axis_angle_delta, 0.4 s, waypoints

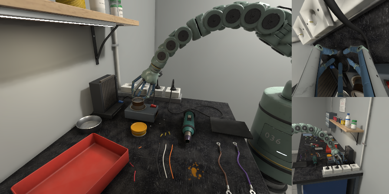R 520 -532 52, 31 -39 -87, 57 80 -16, 39, tips 0 -26 192, 24 -8 191, 15 20 191, -15 21 192, -25 -8 191. Camera 827 166 386, -42 -81 -40, -89 46 -1

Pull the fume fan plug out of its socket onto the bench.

position: -0.1 0.3 -0.4; rotation: 0.53 0.24 0.81 0.2; gripper: 4.0; thumb: 0.0 0.0 0.0; index: 0.2 0.0 0.0; middle: 0.0 0.0 0.0; ring: 0.0 0.0 0.0; little: -0.1 0.0 0.0
